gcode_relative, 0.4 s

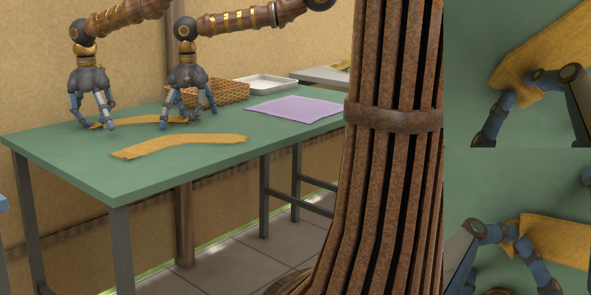R 578 130 15, 0 0 -100, 100 8 0, 0, tips 0 -11 175, 116 0 177, 0 7 172, -116 0 177. L 754 384 17, 0 0 -100, -12 -99 0, 21, tips 0 26 178, 146 0 158, 0 -15 177, -146 0 157. Base. Camera -675 1120 459, 70 -63 -33, -67 -74 -2

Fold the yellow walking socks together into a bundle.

T1 M100 (middle) 0.0 -1.5 -0.3
T2 G91 G1 X0.0 Y0.0 Z0.0 A0.0 B0.0 C0.0 S20.0
T2 M100 (middle) 0.0 5.8 0.1
